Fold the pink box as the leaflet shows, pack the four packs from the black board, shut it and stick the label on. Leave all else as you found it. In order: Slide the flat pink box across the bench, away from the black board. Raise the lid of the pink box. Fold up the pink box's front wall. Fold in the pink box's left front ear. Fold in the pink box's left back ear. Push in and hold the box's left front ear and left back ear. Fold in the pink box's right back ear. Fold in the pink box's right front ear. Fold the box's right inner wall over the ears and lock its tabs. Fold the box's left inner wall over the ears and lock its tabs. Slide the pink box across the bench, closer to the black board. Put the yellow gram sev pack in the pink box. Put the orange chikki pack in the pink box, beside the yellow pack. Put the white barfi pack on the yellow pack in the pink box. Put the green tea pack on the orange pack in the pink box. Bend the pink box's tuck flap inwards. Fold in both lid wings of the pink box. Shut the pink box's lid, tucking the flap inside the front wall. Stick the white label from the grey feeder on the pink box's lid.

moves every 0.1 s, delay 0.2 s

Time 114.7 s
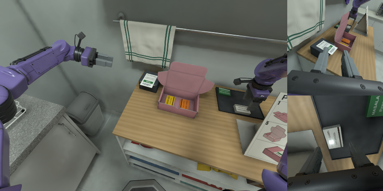C550 R634629345520598495524500597064e583528289 L457586377595531506507498400033e399559291

R500527499
R500523499500499500497
R500516499
R500509500500500500497
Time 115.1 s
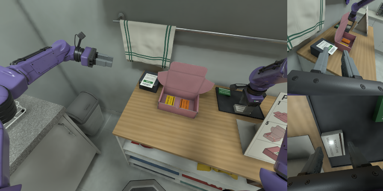C550 R634637344520598495524500597061e584532292 L457586377595531506507498400033e399559291

hold
R500502500500500500497
hold
R500500500500500500497
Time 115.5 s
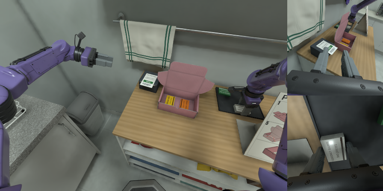C550 R634641344520598495523500597052e585535294 L457586377595531506507498400033e399559291

hold
R500500500500500500497
hold
R500500500500500500497
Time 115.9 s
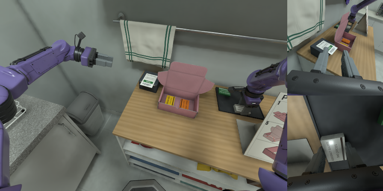C550 R634641344520598495523500597047e585535294 L457586377595531506507498400033e399559291

R500492500
R499478500
R493464500501498501500e497477485
R482456500501494502500e494469480
R465458500500486504500
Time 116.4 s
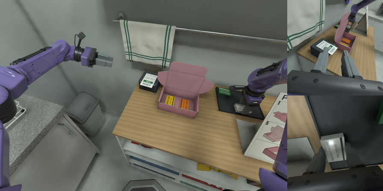C550 R634638344520598495523500597047e584534293 L457586377595531506507498400033e399559291

R447466500500477505500
R436476500500468506500
R434485501500461506500
R443490501500456504500
